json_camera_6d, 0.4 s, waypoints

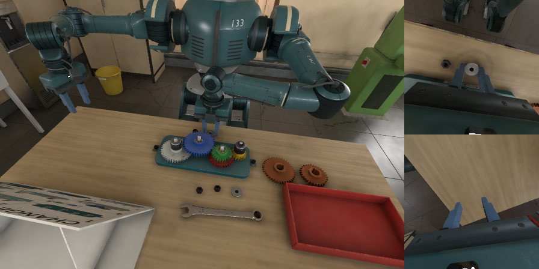R -398 -98 635, -3 71 70, -40 63 -66, 46. L 30 -11 716, -2 72 70, 99 13 -10, 30. Base. Camera 502, 3 -72 -69
{"right": {"position": [-0.398, -0.098, 0.635], "rotation": [0.916, 0.298, -0.269, -0.401, 0.633, -0.663], "gripper": 0.046}, "left": {"position": [0.030, -0.011, 0.716], "rotation": [0.164, -0.684, 0.711, 0.986, 0.131, -0.101], "gripper": 0.030}, "base": [0.000, 0.000, 0.000]}

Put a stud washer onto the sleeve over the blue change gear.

{"right": {"position": [-0.398, -0.098, 0.635], "rotation": [0.916, 0.298, -0.269, -0.401, 0.633, -0.663], "gripper": 0.046}, "left": {"position": [0.031, -0.033, 0.696], "rotation": [0.164, -0.683, 0.712, 0.986, 0.132, -0.100], "gripper": 0.022}, "base": [0.000, 0.000, 0.000]}
